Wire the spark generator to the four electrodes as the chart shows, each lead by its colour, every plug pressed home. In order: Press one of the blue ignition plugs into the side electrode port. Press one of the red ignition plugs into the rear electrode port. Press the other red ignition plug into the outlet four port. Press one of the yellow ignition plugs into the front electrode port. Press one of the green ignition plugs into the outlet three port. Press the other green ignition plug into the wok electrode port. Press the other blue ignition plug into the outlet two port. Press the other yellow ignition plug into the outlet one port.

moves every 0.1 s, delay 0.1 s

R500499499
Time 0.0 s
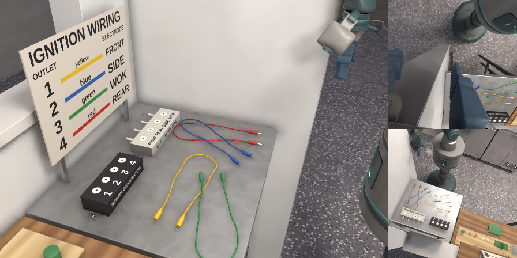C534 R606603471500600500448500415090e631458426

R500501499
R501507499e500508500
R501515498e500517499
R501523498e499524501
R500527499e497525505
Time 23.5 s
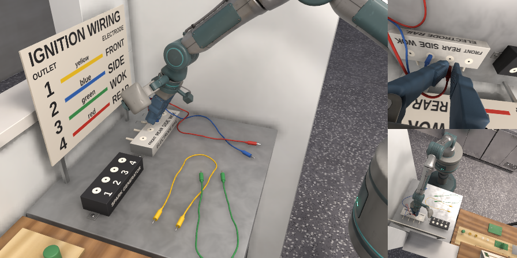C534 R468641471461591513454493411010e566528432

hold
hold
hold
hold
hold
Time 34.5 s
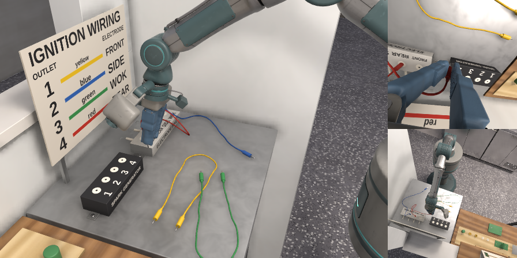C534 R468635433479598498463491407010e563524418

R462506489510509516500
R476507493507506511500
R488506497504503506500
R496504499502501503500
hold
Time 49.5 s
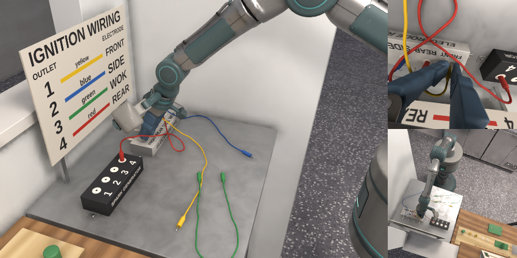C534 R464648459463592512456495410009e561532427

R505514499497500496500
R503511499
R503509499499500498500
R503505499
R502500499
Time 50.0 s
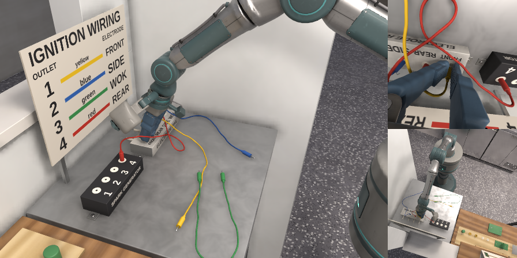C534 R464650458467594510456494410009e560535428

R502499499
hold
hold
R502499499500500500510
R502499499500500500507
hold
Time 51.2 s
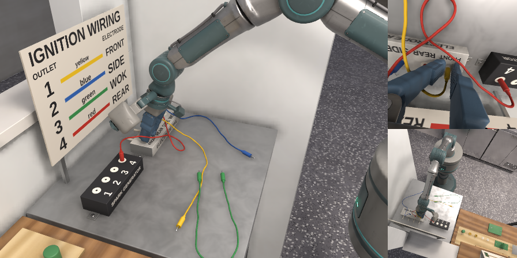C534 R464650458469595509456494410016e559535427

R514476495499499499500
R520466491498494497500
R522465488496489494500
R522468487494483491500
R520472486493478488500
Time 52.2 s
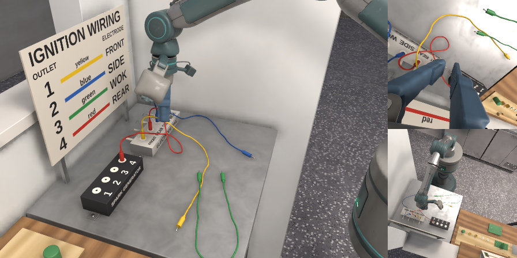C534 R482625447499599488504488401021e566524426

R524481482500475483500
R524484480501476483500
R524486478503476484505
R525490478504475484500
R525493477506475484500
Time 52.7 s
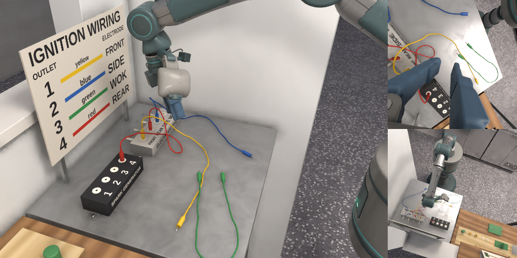C534 R492618438526596494538484409026e563525420

R524499477507476484500
R523503478508476485500
R521509480509476487500
R519514482510476488500
R516519484512476489500
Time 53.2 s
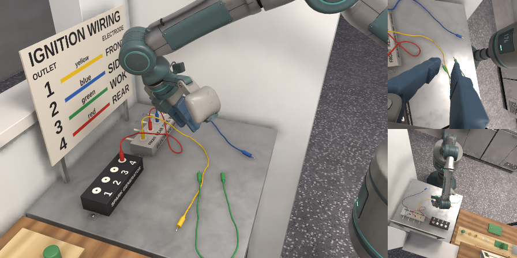C534 R504619427546585525572481433026e561524406

R513522487513476490500
R511525490514476491500
R509527494514477493500
R506529497515477495500
R504529500515476496500
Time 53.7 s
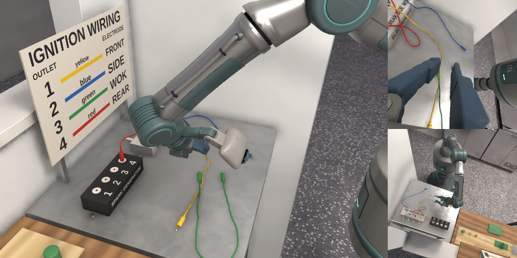C534 R509632421540567562591481462026e558528390

R502530502515476497500
R501529504515477499500
R499526505514480501500
R499521505511483502500
R499515504507488501500
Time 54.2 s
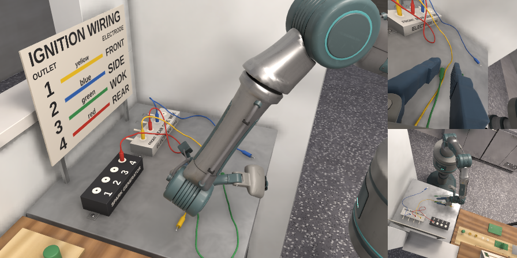C534 R509647423512546588599484495026e555537379

R500511503504493501500
R501505502
hold
hold
hold
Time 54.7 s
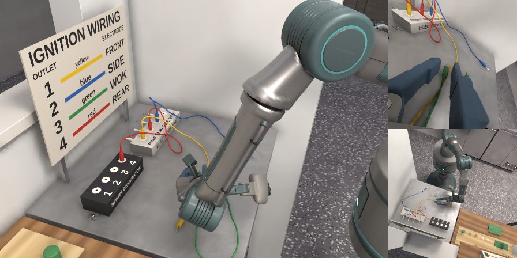C534 R509651424503542591599485503026e553542377

hold
R499502505
R498506509500501500500
R499508508
R500506503
R501504500
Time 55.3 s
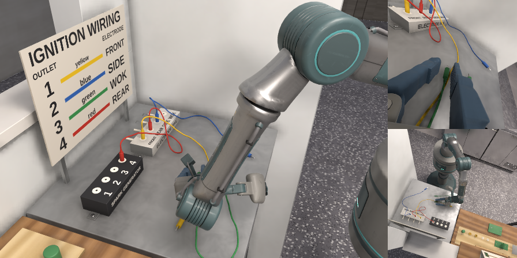C534 R508654427505542591599485502026e552544378

R500502500
R497500501500498500500
R494498501500495500500
R493498500500493500500
R493498500500492500500
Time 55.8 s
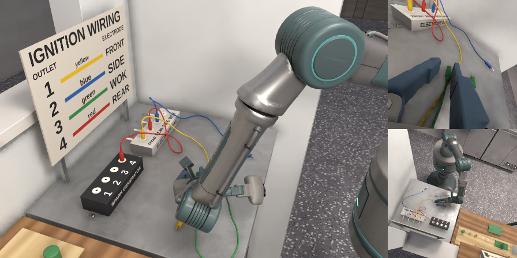C534 R507655427502542591599485505026e551546378

R494499500500493500500
R495499500500494500500
R497499500
hold
hold
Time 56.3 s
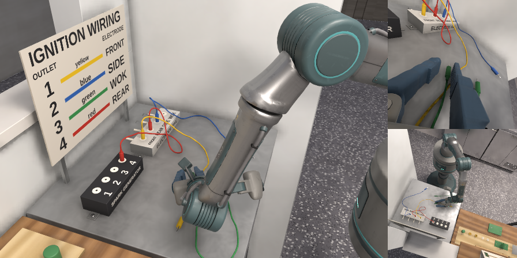C534 R503655426492542591598485515026e552544378

hold
hold
hold
hold
R501500501500498501494
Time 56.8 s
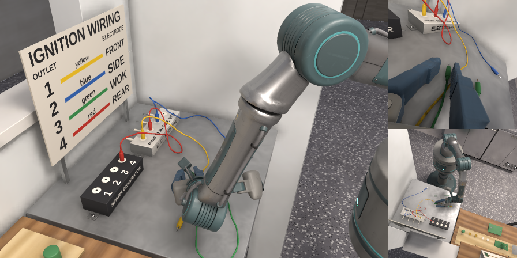C534 R503655427492542591598485515026e552544378

R501501502500496501489
R501502503
R500502502
R500502502
R501502501
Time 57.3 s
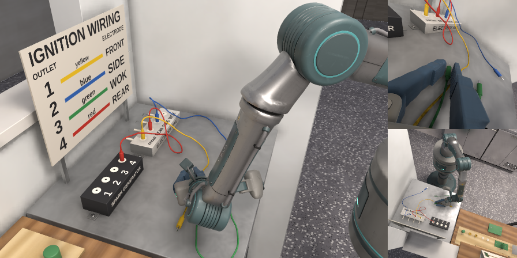C534 R503656427489541590597485519015e552545378

hold
hold
R502501501500500499485
hold
hold
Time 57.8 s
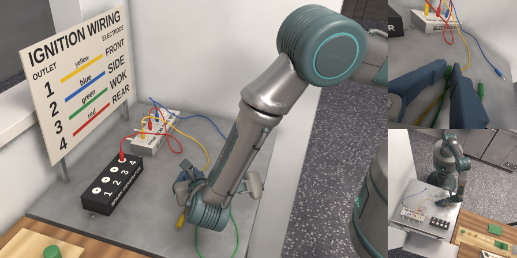C534 R503657427489541590597486519015e552545378

hold
hold
hold
R500493501497503499500
R498485501494508498500
R495479500490516498500
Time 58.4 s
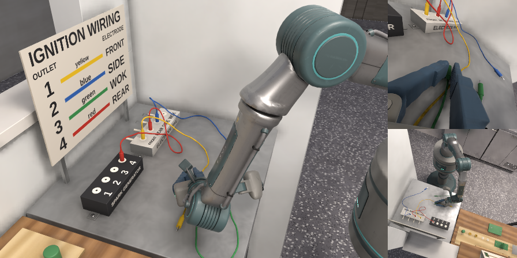C534 R503656427490542590597484518010e552545379

R494479499487522497500
R491481497485524498500
R489482497484524499500
R488483496483524501500
R487484496483525503500
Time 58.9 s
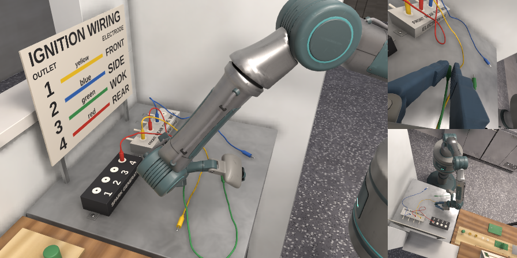C534 R498647426522561576597481487010e552541386

R487484496484525505500
R486484496485525506500
R485485495486524507500
R484486495487525508500
R483487495487525510500
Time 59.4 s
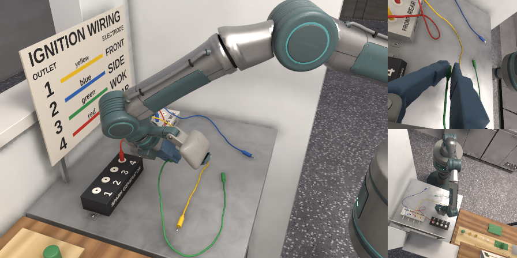C534 R490640423542580542586480452010e549547397

R482487495488525511500
R481487495489525512500
R481488496491525513500
R480489496492525514500
R479489496493525515500
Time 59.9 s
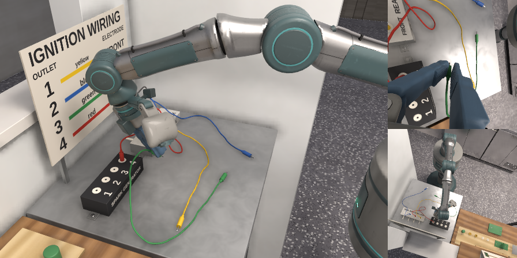C534 R480634420537593507562481424010e548552408

R478490496494525516500
R477491497496525516500
R477492497497525517500
R476493498498525517500
R475495498500526517500
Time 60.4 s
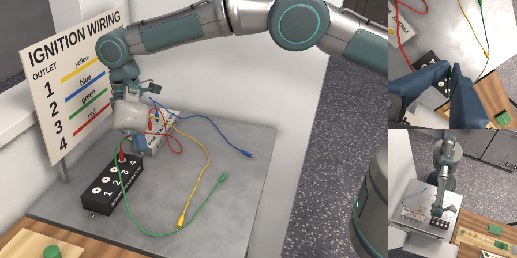C534 R467629418510599487529485405010e552542413

R475498498501526516500
R477503498503525516500
R479508499504525516500
R483513501506525516500
R487516502507525515500
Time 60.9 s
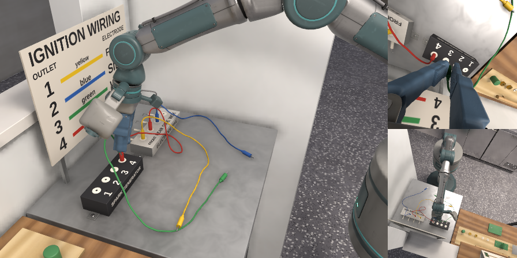C534 R456629417482598490492489401010e557532411

R492515502507522513500
R496513501506518510500
R499511501505512507500
R501509499503507504500
hold
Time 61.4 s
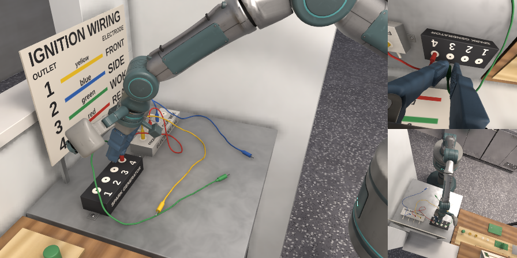C534 R450637418461591512457493410010e557530405

R502501500
hold
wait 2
R501502500499503502500
R501506500499505504500
R502508501499504503500
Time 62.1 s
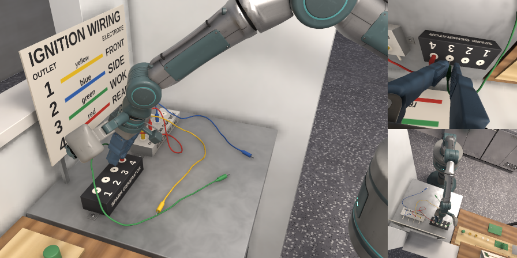C534 R450639418460590514453493412010e557530404

R502506501500502502500
R502504501
R501504500
R501503500
R501503500
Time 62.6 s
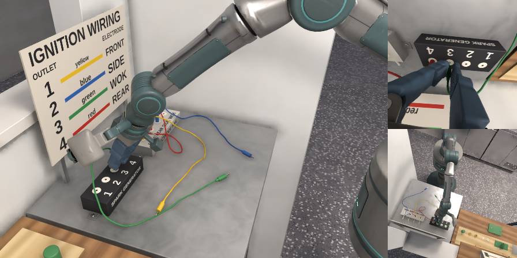C534 R450643418458589515450491414010e556531404

hold
R502501500
hold
hold
R502504500
R502507500
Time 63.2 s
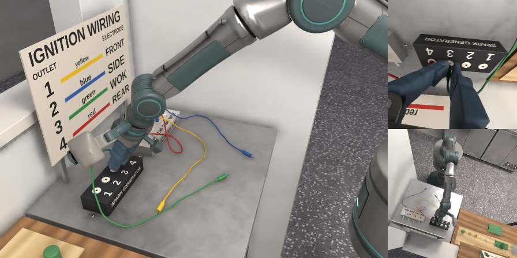C534 R450644418457589515450491414010e556532404

R503510500
R503510500
R503513500
R504515500
R504515500
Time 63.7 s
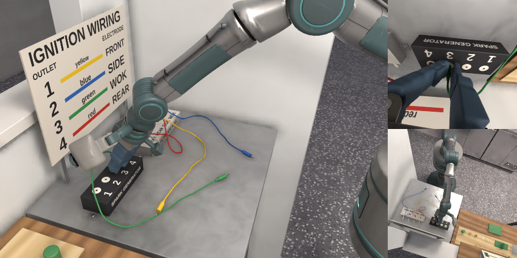C534 R450646418456588516450490414010e555533404

R504510499
R504505499
R503500499
hold
R503499500
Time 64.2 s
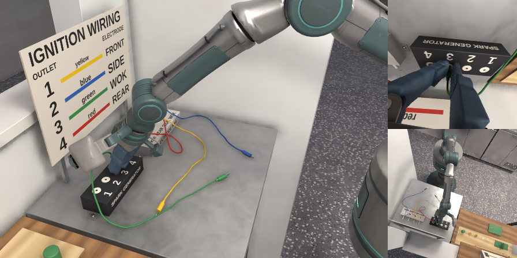C534 R450647418457589515450491414010e555534404

hold
hold
R503499499499500500510
R502499499499500500506
R502499499
hold
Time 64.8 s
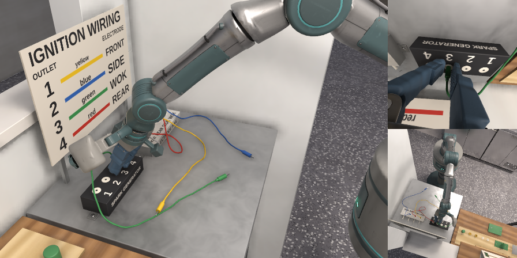C534 R450647418457589514450490414020e555533404

hold
hold
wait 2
R508488498
R514476495500500499500
R522464491497495496500
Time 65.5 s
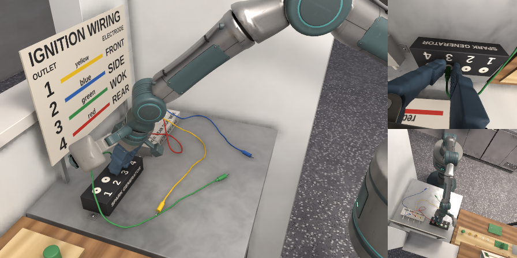C534 R451646418458589514450490414016e556532404

R527463489494490492500
R529465490491485487500
R530469491489482483500
R532472491489480481500
R535474491490479480503
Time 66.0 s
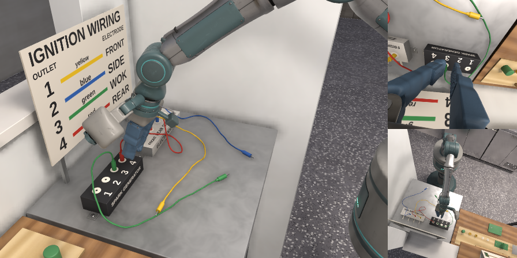C534 R463629413471596499465488407016e564519406

R539477493491479479500
R542481495492480478505
R544488498494480478500
R546494501495480477503
R547501503497481477500
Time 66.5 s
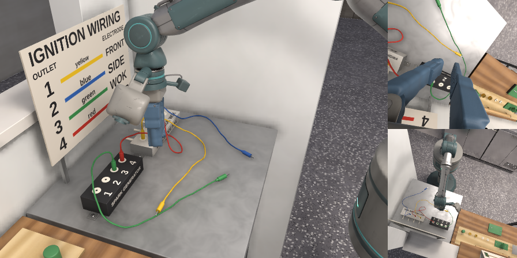C534 R482619410508598482494482402021e564520410

R546507505499481477500
R544513507501480477500
R541518509503480476500
R537523510505481476500
R534526511506481477503
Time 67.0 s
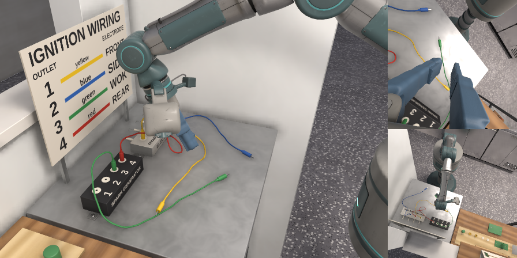C534 R503624413549587491520479404024e558529409

R531529512508481478500
R529530512510481479500
R525532511512481480500
R521533511513481481500
R516530510513484484500
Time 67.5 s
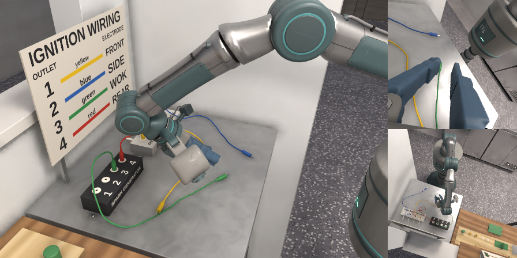C534 R517639418575563523543481412027e549547401

R512525509511487488500
R508518506507491493500
R506512504504495496500
R503505502
hold
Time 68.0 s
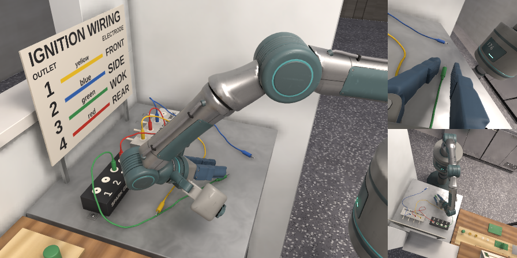C534 R523651422578542547557485419027e545562395

R501499500500499500500
hold
hold
hold
R503502504500500500495
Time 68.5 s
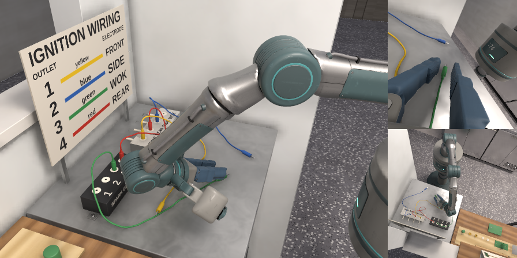C534 R523651422577542548558485420027e545563394

R503506506500500500490
R504508506
R504507504
R505506503
R504505503
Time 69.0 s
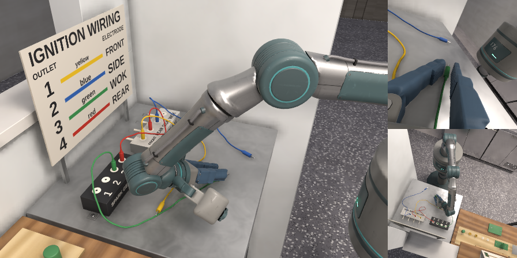C534 R524655424578541548557485419017e545565396

R503505502
R503504501
R503502501
hold
R503502501499500500484
hold
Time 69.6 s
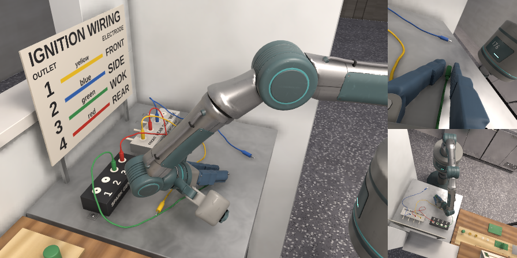C534 R524657425577542548558486420016e545566396

hold
hold
R503501500
hold
hold
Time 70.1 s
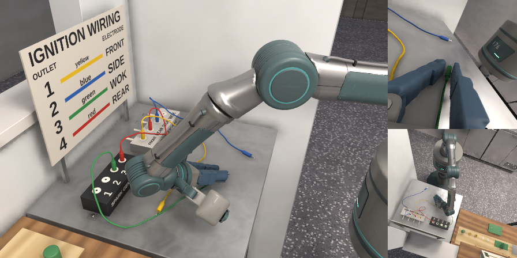C534 R524657425577542548558486420016e545566396

hold
hold
hold
R502489494498502502500
R500477486496504504500
R496464473493508508500
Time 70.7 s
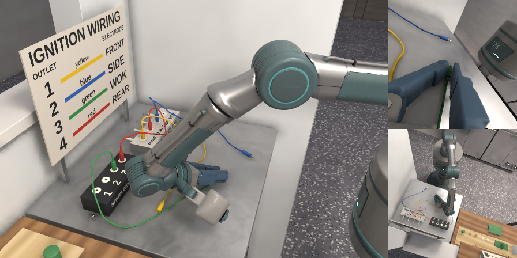C534 R524656424577542547557485419010e545565396

R494461461490511511500
R490460454489512513500
R487461452490513514500
R483460454491513514500
R479459458491513515500
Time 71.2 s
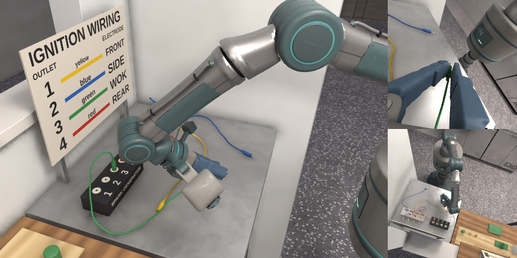C534 R520638405574562527546482413010e550543393

R472457470492513516500
R467456485493514516500
R466462511494514516500
R468471533495514517500
R474481550496514518500
